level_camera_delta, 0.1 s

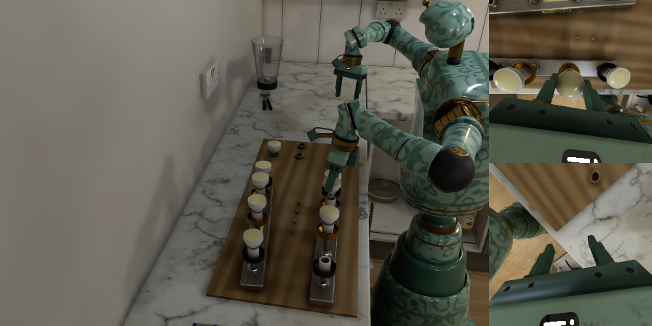R 371 705 1688, -6 99 -8, -78 0 62, 64. L 229 726 1127, -16 98 7, 39 0 92, 48. Base. Camera 1821, -1 51 86, 100 1 0

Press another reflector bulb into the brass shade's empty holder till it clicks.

R500500500 L501508500500500500490 B500500500
